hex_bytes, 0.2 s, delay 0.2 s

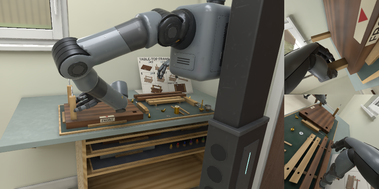R 188 269 1308, 1 100 0, -96 1 -26, 96, tips 17 -13 122, 29 106 123, 6 107 125, -18 107 121. L -287 339 850, -79 43 -43, 48 1 -88, 26, tips 16 -27 123, 26 -69 124, 6 -70 124, -13 -42 57. Base. Camera 432, 1 29 96, 100 -4 0

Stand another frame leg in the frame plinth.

8008008008008008000008008008008008008008008008008008008008008008008008008008BD800800800800800800800813800801805829800800800
